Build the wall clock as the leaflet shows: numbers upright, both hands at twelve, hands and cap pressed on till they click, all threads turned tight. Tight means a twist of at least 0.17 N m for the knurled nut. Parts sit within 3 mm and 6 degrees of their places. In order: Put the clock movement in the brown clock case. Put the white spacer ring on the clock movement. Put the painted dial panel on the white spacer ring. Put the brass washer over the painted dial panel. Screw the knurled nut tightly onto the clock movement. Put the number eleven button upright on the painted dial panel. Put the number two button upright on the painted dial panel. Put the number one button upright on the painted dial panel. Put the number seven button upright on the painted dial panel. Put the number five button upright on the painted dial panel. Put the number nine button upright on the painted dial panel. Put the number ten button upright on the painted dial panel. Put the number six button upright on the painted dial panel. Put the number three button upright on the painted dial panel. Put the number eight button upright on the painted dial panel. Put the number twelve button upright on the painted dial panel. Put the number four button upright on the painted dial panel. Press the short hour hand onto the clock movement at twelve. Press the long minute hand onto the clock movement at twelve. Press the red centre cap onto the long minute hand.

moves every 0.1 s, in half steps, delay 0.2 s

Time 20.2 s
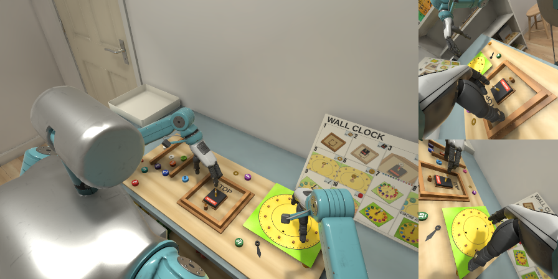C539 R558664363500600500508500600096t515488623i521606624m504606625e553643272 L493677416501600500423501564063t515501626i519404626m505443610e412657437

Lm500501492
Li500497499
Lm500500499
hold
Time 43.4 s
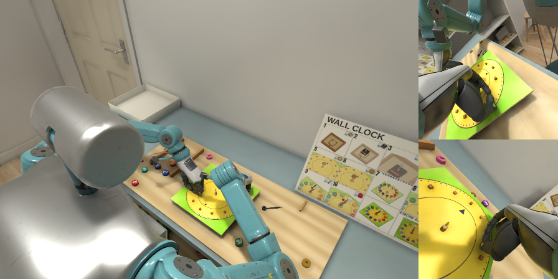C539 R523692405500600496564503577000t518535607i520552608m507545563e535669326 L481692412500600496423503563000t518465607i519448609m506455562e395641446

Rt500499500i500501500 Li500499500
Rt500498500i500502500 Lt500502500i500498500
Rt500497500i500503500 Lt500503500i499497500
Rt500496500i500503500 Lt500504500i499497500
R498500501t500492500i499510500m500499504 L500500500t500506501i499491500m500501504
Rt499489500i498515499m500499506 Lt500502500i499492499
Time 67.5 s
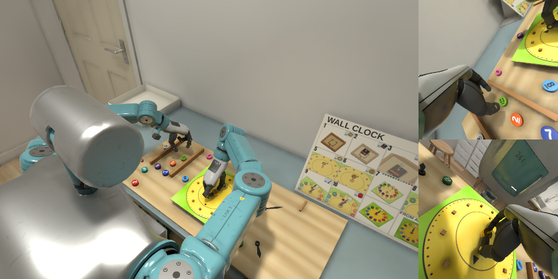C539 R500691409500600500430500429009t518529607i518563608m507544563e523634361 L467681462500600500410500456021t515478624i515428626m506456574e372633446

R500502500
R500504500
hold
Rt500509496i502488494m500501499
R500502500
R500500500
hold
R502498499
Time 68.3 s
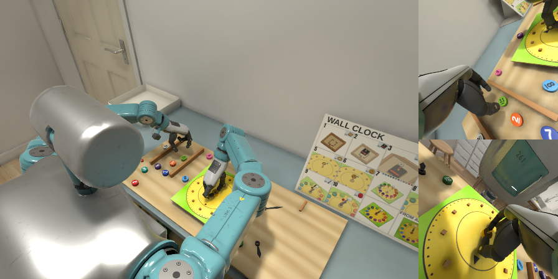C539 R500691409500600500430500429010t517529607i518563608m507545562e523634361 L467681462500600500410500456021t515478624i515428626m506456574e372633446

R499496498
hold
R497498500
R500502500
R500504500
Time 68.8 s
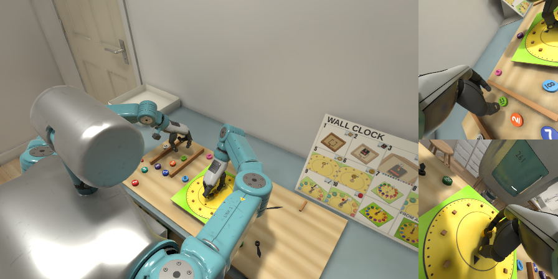C539 R500691409500600500430500429010t517529607i518563608m507545562e524634361 L467681463500600500410500456021t515478624i515428626m506456574e372633446

R500504500
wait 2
R498502501
R497500502
hold
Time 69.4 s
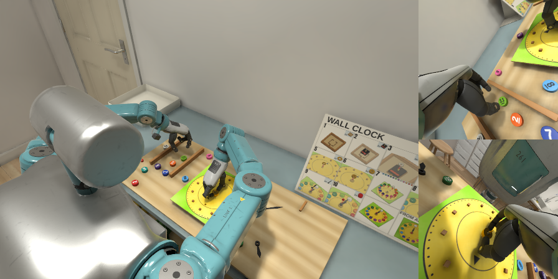C539 R500691409500600500430500429010t517529607i518563608m507545562e523635361 L467681462500600500410500456021t515478624i515428626m506456574e372633446

R501498504
R501498502
hold
R499500498
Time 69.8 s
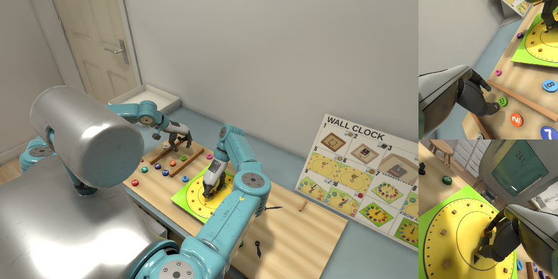C539 R500691409500600500430500429010t517529607i518563608m507545562e523635361 L467681462500600500410500456021t515478624i515428626m506456574e372633446

R499502498
hold
R500504500
R500506500
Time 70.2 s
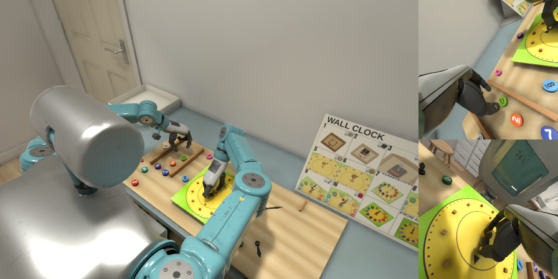C539 R500691409500600500430500429010t517529607i518563608m507545562e523635361 L467681462500600500410500456021t515478624i515428626m506456574e372633446

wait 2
R500504500
hold
R501502502
R504498502
hold
R504498499
R503496498
R503498498
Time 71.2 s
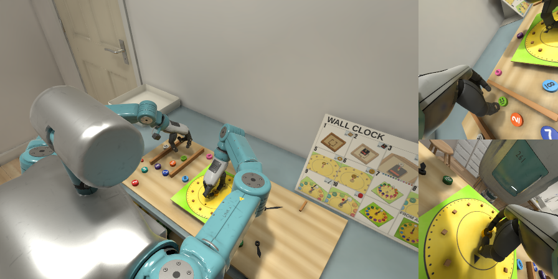C539 R500691409500600500430500429010t517529607i518563608m507545562e523635361 L467681463500600500410500456021t515478624i515428626m506456574e372633446

R502500499
R500502500
R500502500
R500504500
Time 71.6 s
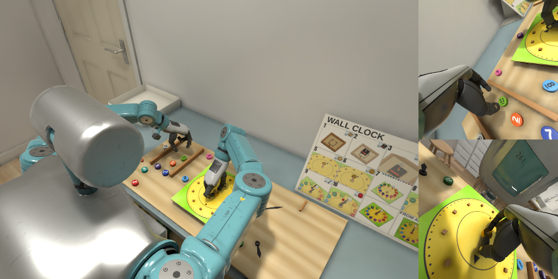C539 R500691409500600500430500429010t517529607i518563608m507545562e523635361 L467681463500600500410500456021t515478624i515428626m506456574e372633446

hold
R500506500
R500504500
R498502497
R498500497
hold
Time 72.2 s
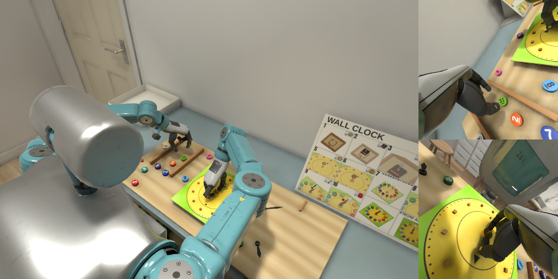C539 R500691409500600500430500429010t517529607i518563608m507545562e523635361 L467681462500600500410500456021t515478624i515428626m506456574e372633446

R498498497
hold
R498500501
hold
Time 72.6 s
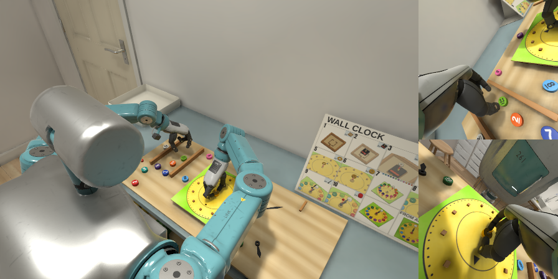C539 R500691408500600500430500429010t517529607i518563608m507545562e524635361 L467681463500600500410500456021t515478624i515428626m506456574e372633446

R498502501
R500504500
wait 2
R497502500
R497500500
R496500501
R494498502
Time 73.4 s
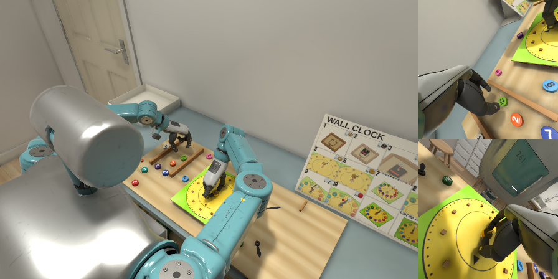C539 R500691409500600500430500429010t517529607i518563608m507545562e524635361 L467681462500600500410500456021t515478624i515428626m506456574e372633446

R498496501
R502498499
R502500499
R500502500
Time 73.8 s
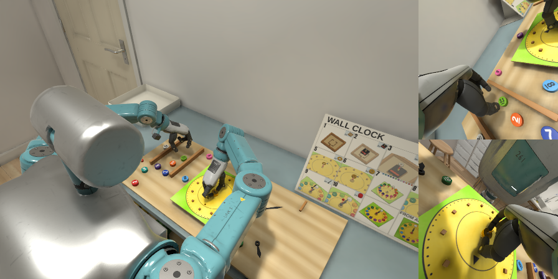C539 R499691409500600500430500429010t517529607i518563608m507545562e523635361 L467681463500600500410500456021t515478624i515428626m506456574e372633446

R500504500
hold
R500506500
R498504501
R497502502
R498500504
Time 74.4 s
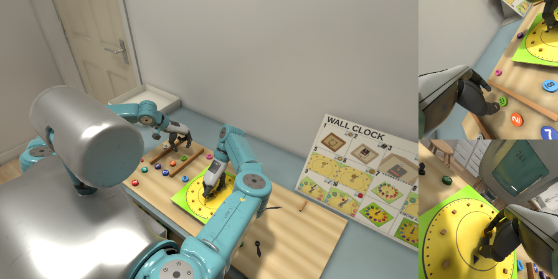C539 R500691409500600500430500429010t517529607i518563608m507545562e523635361 L467681462500600500410500456021t515478624i515428626m506456574e372633446

R501500502
R502502499
hold
R500504500
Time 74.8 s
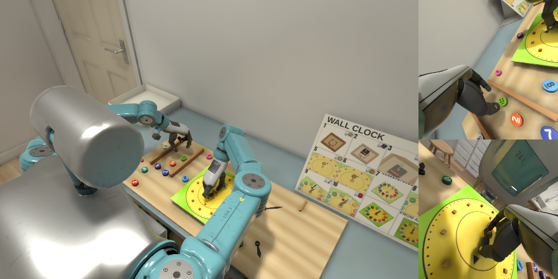C539 R500691409500600500430500429010t517529607i518563608m507545562e523635361 L467681462500600500410500456021t515478624i515428626m506456574e372633446

hold
R500502503
R501500504
R499500506
R499498506
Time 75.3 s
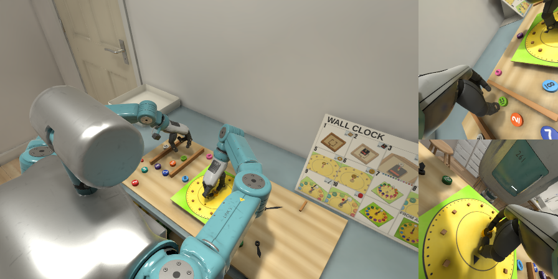C539 R500691409500600500430500429010t517529607i518563608m507545562e523635361 L467681462500600500410500456021t515478624i515428626m506456574e372633446

R501498502
R502500499
hold
R500502500
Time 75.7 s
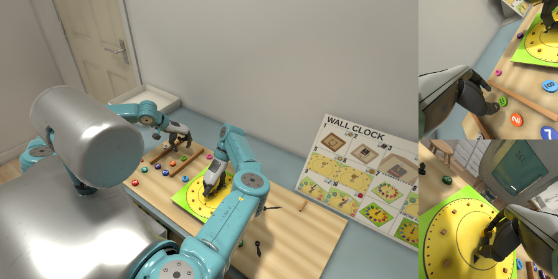C539 R500691409500600500430500429010t517529607i518563608m507545562e522635361 L467681462500600500410500456021t515478624i515428626m506456574e372633446

hold
R500504500
R501504502
R501500502
R502500503
R501500502
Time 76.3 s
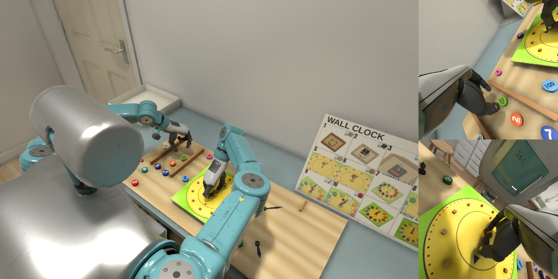C539 R500691409500600500430500429010t517529607i518563608m507545562e522635361 L467681462500600500410500456021t515478624i515428626m506456574e372633446

hold
R502502499
R502504499
hold
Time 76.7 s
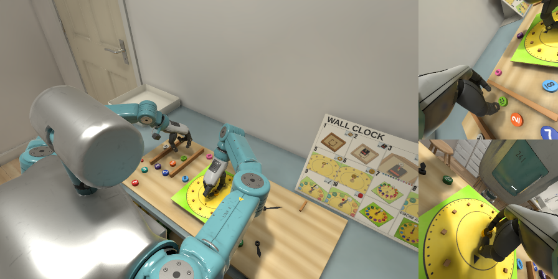C539 R500691409500600500430500429010t517529607i518563608m507545562e522635362 L467681462500600500410500456021t515478624i515428626m506456574e372633446

hold
R503502500500498500500
R504500499
R502500499
R502502499
hold
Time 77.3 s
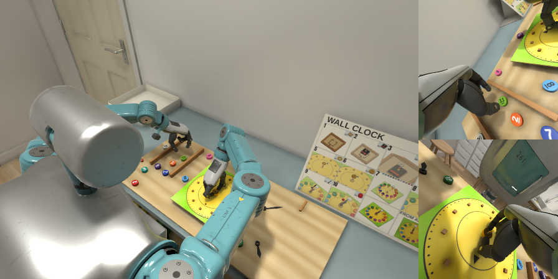C539 R500691409500600500431500428010t517529607i518563608m507545562e523635361 L467681462500600500410500456021t515478624i515428626m506456574e372633446

R500504500
R502504499
R504502499
R503500498
R502500499
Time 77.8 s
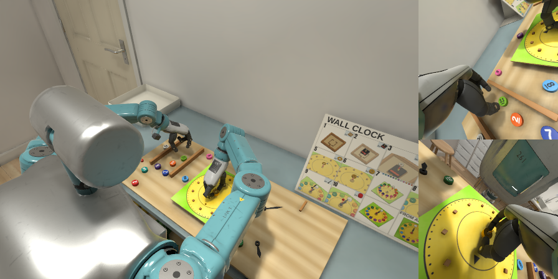C539 R500691409500600500431500428010t517529607i518563608m507545562e523635361 L467681462500600500410500456021t515478624i515428626m506456574e372633446

R500502500
hold
R500504500
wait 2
R500502497
R502500496
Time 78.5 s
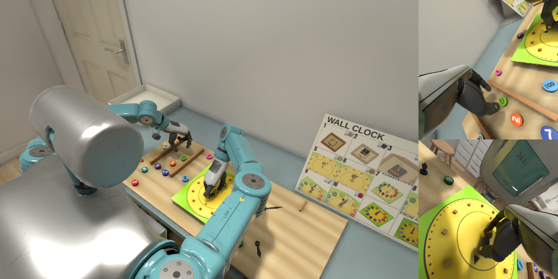C539 R500691409500600500431500428010t517529607i518563608m507545562e523635361 L467681462500600500410500456021t515478624i515428626m506456574e372633446

R502498496
R499496496
R497498500
R498502501
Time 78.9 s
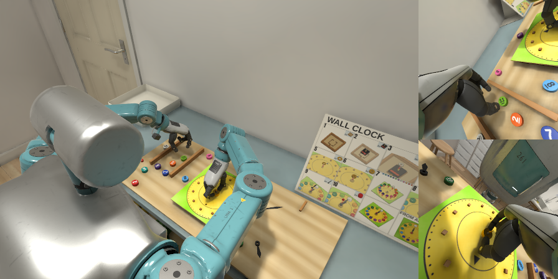C539 R500691409500600500431500428010t517529607i518563608m507545562e524635361 L467681463500600500410500456021t515478624i515428626m506456574e372633446

R498502501
R500502500
R500504500
hold
R499502498
R498500497
hold
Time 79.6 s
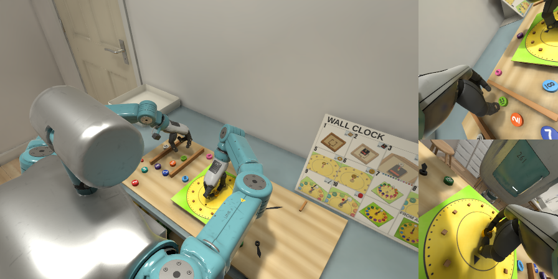C539 R500691409500600500431500428010t517529607i518563608m507545562e523635361 L467681462500600500410500456021t515478624i515428626m506456574e372633446

R500500500
R501502502
hold
R501504502
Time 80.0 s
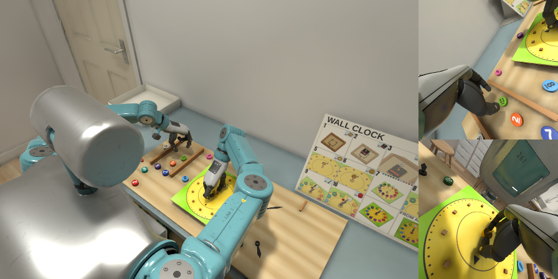C539 R500691408500600500431500428010t517529607i518563608m507545562e524635361 L467681462500600500410500456021t515478624i515428626m506456574e372633446

hold
R499502498
R499500498
hold
R498502501
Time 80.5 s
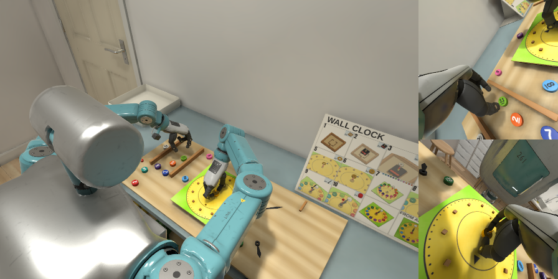C539 R500691408500600500431500428010t517529607i518563608m507545562e524635361 L467681462500600500410500456021t515478624i515428626m506456574e372633446

hold
R500504500
hold
R497500500
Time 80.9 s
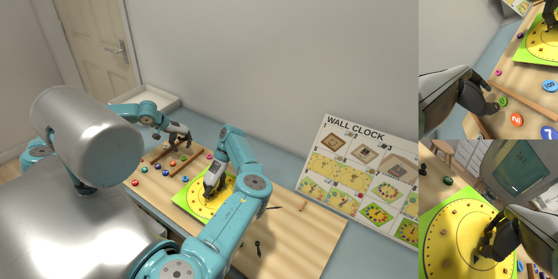C539 R500691408500600500431500428010t517529607i518563608m507545562e524635361 L467681462500600500410500456021t515478624i515428626m506456574e372633446

R494500499
hold
R496496501
hold
R497500500
R500502500
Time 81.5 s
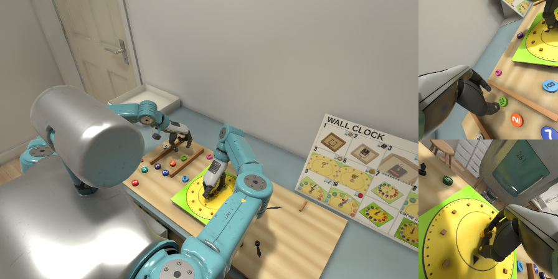C539 R500691408500600500431500428010t517529607i518563608m507545562e524636361 L467681462500600500410500456021t515478624i515428626m506456574e372633446

hold
R498504501
hold
R496502501
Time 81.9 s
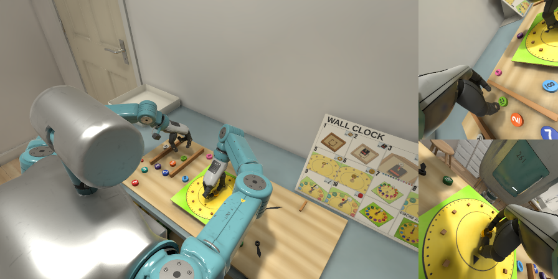C539 R500691409500600500431500428010t517529607i518563608m507545562e523636361 L467681462500600500410500456021t515478624i515428626m506456574e372633446

R494500502
R495498504
R500498503
R503500500
R503502500
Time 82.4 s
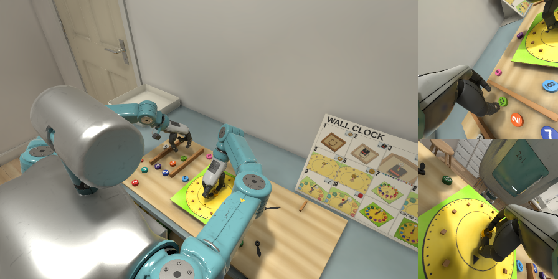C539 R499691409500600500431500428010t517529607i518563608m507545562e523636361 L467681462500600500410500456021t515478624i515428626m506456574e372633446

R500502500
R500504500
R498504501
R497502500
R496500501
R500500503
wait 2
